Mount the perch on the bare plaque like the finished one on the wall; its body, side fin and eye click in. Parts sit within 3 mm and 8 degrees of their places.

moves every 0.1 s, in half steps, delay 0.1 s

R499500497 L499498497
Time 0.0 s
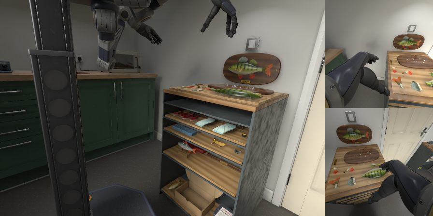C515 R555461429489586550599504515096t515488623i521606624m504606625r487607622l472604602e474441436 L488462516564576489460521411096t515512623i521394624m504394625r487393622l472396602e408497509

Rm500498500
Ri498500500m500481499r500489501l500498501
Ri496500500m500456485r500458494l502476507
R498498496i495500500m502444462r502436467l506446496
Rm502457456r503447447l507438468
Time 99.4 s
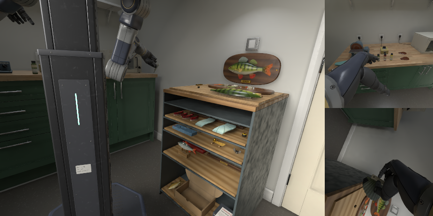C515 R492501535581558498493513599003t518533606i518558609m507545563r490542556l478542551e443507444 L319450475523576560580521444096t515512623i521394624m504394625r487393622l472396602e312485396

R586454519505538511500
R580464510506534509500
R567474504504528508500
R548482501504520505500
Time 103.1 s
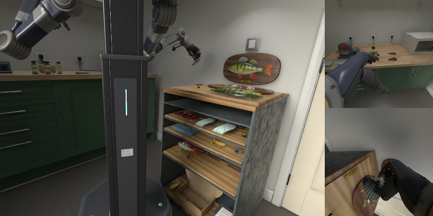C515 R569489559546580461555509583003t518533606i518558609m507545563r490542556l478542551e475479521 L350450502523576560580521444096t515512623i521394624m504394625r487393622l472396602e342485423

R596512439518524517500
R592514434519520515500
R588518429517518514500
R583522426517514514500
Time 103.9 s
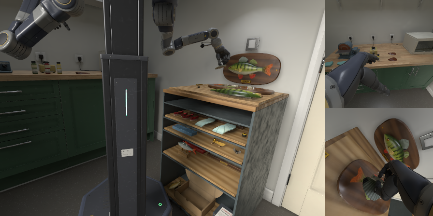C515 R607498530515596475574506567003t518533606i518558609m507545563r490542556l478542551e510468532 L350450502523576560580521444096t515512623i521394624m504394625r487393622l472396602e342485423

R562530421518502509500
R556530424516500508500e586488469
R550528425514498507500e579488464
R548530429514496507500e578492456
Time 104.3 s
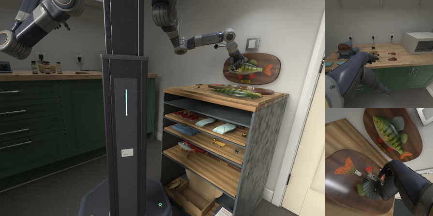C515 R621505514506599487575504566003t518533606i518558609m507545563r490542556l478542551e530465526 L350449502523576560580521444096t515512623i521394624m504394625r487393622l472396602e342485423

R545534434513498506500
R539538439511498505500
R526548457508498503500
R513554477
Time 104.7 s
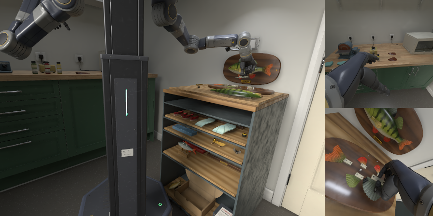C515 R631513500501600497574501568003t518533606i518558609m507545563r490542556l478542551e546465516 L350449502523576560580521444096t515512623i521394624m504394625r487393622l472396602e342485423

R503550492502500501500
R499538497e500510493
R498522499
R498508499
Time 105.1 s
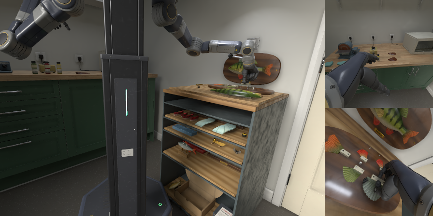C515 R633524497499600499573501568003t518533606i518558609m507545563r490542556l478542551e549469511 L350450503523576560580521444096t515512623i521394624m504394625r487393622l472396602e342485423

hold
R499498497
hold
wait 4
R498496496
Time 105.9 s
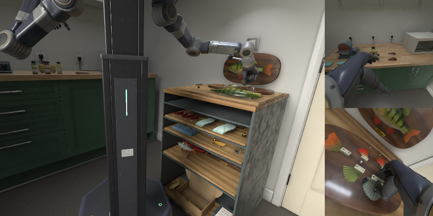C515 R633525497500600499573501568003t518533606i518558609m507545563r490542556l478542551e548469511 L350450502523576560580521444096t515512623i521394624m504394625r487393622l472396602e342485423

hold
R499498497
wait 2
R499502497
R498504496
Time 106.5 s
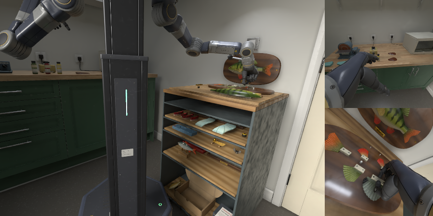C515 R632525497500600499573501568003t518533606i518558609m507545563r490542556l478542551e548469511 L350450502523576560580521444096t515512623i521394624m504394625r487393622l472396602e342485423

R497504498500502500500
R497504498
R497508498
R499512497
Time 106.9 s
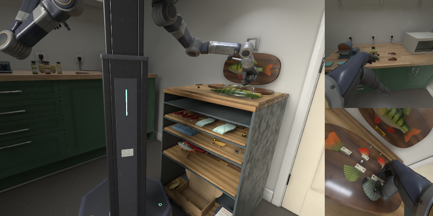C515 R632526497500600499574501567003t518533606i518558609m507545563r490542556l478542551e548470511 L350450502523576560580521444096t515512623i521394624m504394625r487393622l472396602e342485423

R499514497
R499518497
hold
hold
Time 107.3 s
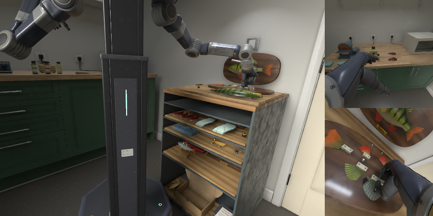C515 R632528497500600499574501567003t518533606i518558608m507545563r490542556l478542551e547471511 L350450502523576560580521444096t515512623i521394624m504394625r487393622l472396602e342485423

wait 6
R501502498t501504498i501495497r500501500
Rt500501499i500498499r500501500
Rt500499500i500501500r500499500
Rt500497500i500502500r500499500
Rt500496501i500504500
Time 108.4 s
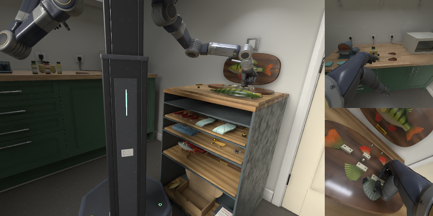C515 R632529497500600499574501567003t518533606i518558608m507545563r490543556l478542551e547471511 L350450502523576560580521444096t515512623i521394624m504394625r487393622l472396602e342485423

Rt500495501i499505500
R499498497t500496500i499507500m500499505r500500503l500498504
R499496497m500498507r500499503l500499503
Rm500498508r500499507l501498506
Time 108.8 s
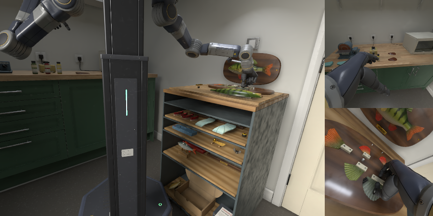C515 R632529497500600499574501567011t518528607i518564608m507545564r490542557l478541551e547471511 L350449502523576560580521444096t515512623i521394624m504394625r487393622l472396602e342485423

Rt499500500m500500506
R499496497m500501504l500500503
R499482497r500500502l500500502
R498464499i500500499r500500502l500500502
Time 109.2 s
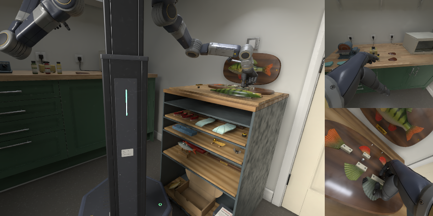C515 R632529497500600499574501567013t517527606i517567608m507543573r490541563l479540557e548471511 L350450502523576560580521444096t515512623i521394624m504394625r487393622l472396602e342485423

R498458499m499500501
R499464497r500500502e504480508
R501476496
R501488498
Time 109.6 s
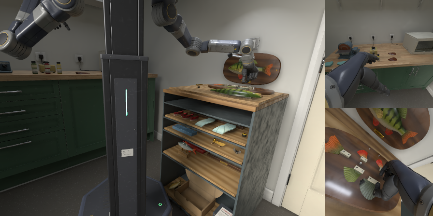C515 R632521497500600499574501567013t517527606i517567607m506544574r490541565l478539559e548468512 L350450502523576560580521444096t515512623i521394624m504394625r487393622l472396602e342485423

hold
R499498497
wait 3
Rt500496505i499508504m500501505r500499501
Rt501478514i498528508m499510521r499499512l501498506
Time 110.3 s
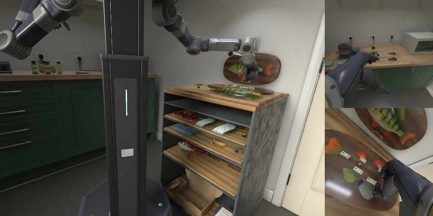C515 R632519497500600499574501567013t517527606i517567607m506544574r490541566l478540559e548467512 L350450502523576560580521444096t515512623i521394624m504394625r487393622l472396602e342485423

Rt500456512i501547506m498544540r497523541l499506530
Rt496444496i504549497m498577531r496565546l494540545
Rt495457488i506537491m499577512r497586525l488577526
Rt497478487r500566501l492577499
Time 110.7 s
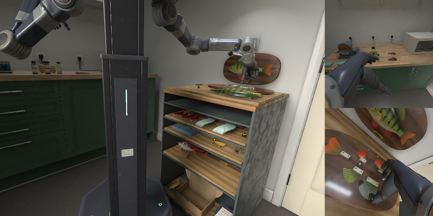C515 R632520497500600499574501567094t517487621i517611615m503581614r488559606l478545589e548467512 L350450502523576560580521444096t515512623i521394624m504394625r487393622l472396602e342485423

Rt501493493m501518493l494549480
Rt502498497r501513493l501518484
R499496497m500501499
R496488492l501504495
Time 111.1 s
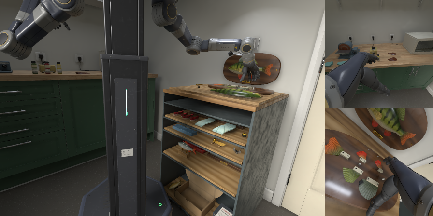C515 R632520497500600499574501567096t515464607i521630607m504630609r488626607l468621589e548467512 L350450502523576560580521444096t515512623i521394624m504394625r487393622l472396602e342485423

R488480485t500503503i500495504m500496504r500497503l502495505
R470482463t500511509i500487510m500488510r500488510l502488511
R450492438t500512509i500487510m500488510
R437498422t500510508i500487509m500487509r500488509l500495504e496514495
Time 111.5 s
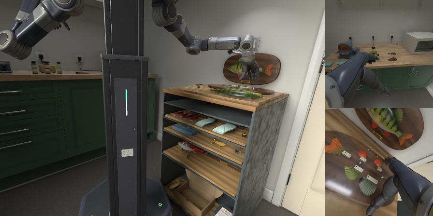C515 R629517493500600499574501567096t515467610i521625611m504626612r488627608l472616593e548467513 L350450503522576560580521444096t515512623i521394624m504394625r487393622l472396602e342485423

R432500415502500501500t500507504i500492505m500494503r500489507l499498501e501514491
R428500413m500494503r500495503e506516484
R429500412t500504502i500496503m500495503r500495503e511518476
R431500413t500505503r500498501e516518470
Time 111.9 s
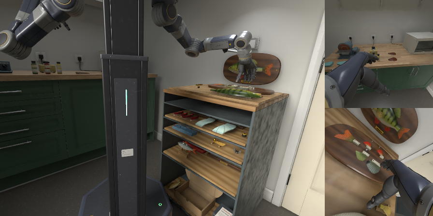C515 R614516476500600499574500567096t515479618i521612620m504614620r488613618l473606601e547470511 L350450502522576560580521444096t515512623i521394624m504394625r487393622l472396602e342485423

R430502414t500504502i500496502m500498501e517520463
R434502419t500523505i499484504m500491502e518518459
R443504428t500501501i500500499m499500500e518518459
R461510450i500504499m500501500l499504497e512514467
